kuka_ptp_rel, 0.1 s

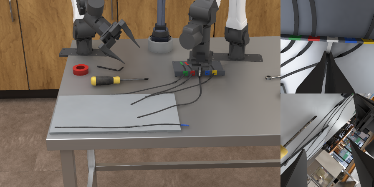R joints 27 -36 159 -1 62 29, 253 -93 81, 46 75 -47, -42 65 63, 75. L joints 30 8 117 54 91 29, 272 155 19, 2 1 -100, 2 100 1, 6. Camera 1754 105 754, -87 -9 -48, -10 99 -1

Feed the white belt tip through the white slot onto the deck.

L: PTP_REL {A1 -0.06, A2 -0.31, A3 0.30, A4 -0.20, A5 0.12, A6 0.58}
L: GRIP(4.2)
